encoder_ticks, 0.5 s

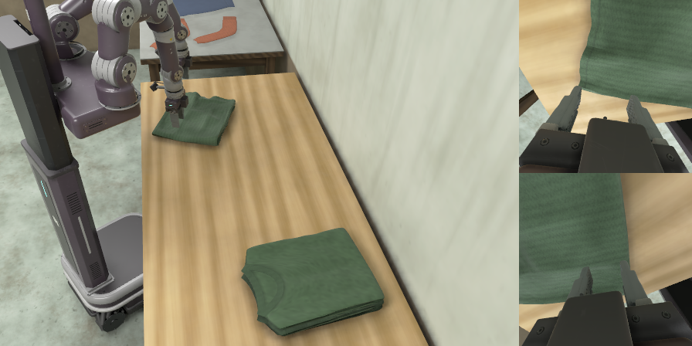R joints -21 13 78 81 14 5 61, 327 -80 877, 6 4 -100, -80 -59 -7, 46. L joints -11 59 2 97 0 21 -43, 479 112 907, 0 0 -100, -81 -59 0, 74. Torso joints 821. Base. Camera -454 -1396 1955, 51 54 -67, 75 -66 4
1806,2196,2930,2965,2204,2105,2743,46,1927,2722,2071,3156,2045,2290,1560,74,821,0,0,2048

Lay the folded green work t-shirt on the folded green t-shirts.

2041,2105,3081,2830,2401,2163,2318,53,1831,2666,2107,3291,2022,2176,1679,68,824,0,0,2048
